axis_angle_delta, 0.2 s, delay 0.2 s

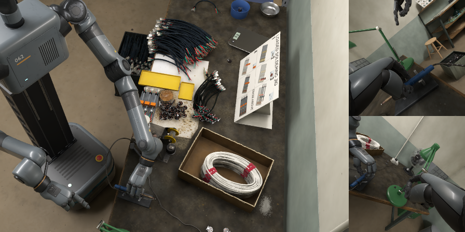R 527 -258 955, 25 6 -97, 95 20 26, 0, tips 35 77 94, 30 110 121, 6 40 64, -13 37 60. L 618 -34 802, 10 -34 -94, -29 89 -35, 12, tips 17 -32 123, 25 -60 124, 6 -61 124, -14 -59 121. Base. Camera 1079 -409 2322, -32 44 -84, 76 64 4

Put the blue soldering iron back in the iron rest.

right position: 0.0 0.0 0.0; thumb: 0.0 0.0 0.0; index: 0.0 0.0 0.0; middle: 0.0 0.0 0.0; ring: 0.0 0.0 0.0
left position: 0.0 0.0 0.0; rotation: 0.10 0.13 -0.99 0.1; gripper: 1.6; thumb: 0.0 0.1 0.0; index: 0.0 -0.1 0.0; middle: 0.0 -0.2 0.0; ring: 0.0 -0.1 0.0
base: 0.0 0.0 0.0
